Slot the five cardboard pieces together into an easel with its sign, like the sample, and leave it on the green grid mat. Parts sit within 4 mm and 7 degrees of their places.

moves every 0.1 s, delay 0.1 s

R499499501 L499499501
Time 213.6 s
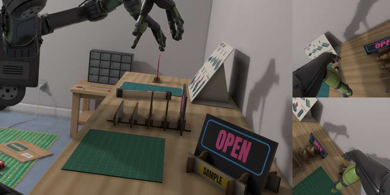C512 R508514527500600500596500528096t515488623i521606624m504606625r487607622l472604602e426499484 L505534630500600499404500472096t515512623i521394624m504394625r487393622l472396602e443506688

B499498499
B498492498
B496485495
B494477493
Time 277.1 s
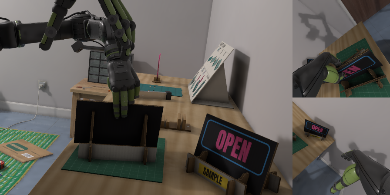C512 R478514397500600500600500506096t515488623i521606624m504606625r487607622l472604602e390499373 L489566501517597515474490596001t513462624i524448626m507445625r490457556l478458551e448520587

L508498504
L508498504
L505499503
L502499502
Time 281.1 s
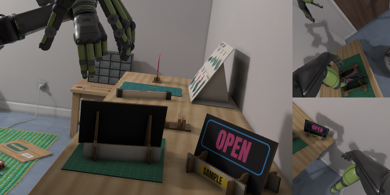C512 R478514397500600500600500506096t515488623i521606624m504606625r487607622l472604602e390499373 L466539495517597515474490596042t515482624i524425625m507425625r490460566l478461559e443502586

hold
hold
hold
hold
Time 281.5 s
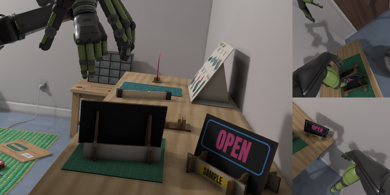C512 R478514397500600500600500506096t515488623i521606624m504606625r487607622l472604602e390499373 L466539495517598515474490596042t515482624i524425625m507425625r490460566l478461559e443502586

done
